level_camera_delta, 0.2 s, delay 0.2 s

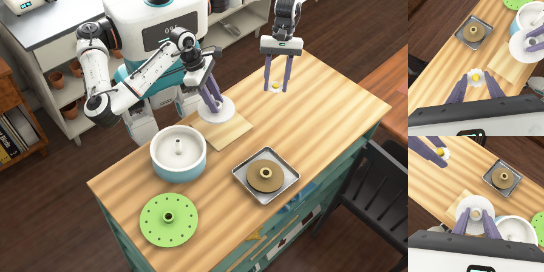R 44 931 823, 40 91 -14, -34 0 -94, 37. L 241 921 890, -4 91 -42, -99 0 10, 50. Base. Camera 1078, 0 80 60, 100 0 0

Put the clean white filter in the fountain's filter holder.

R431487428500521500465 L500500500500500500490 B500500500
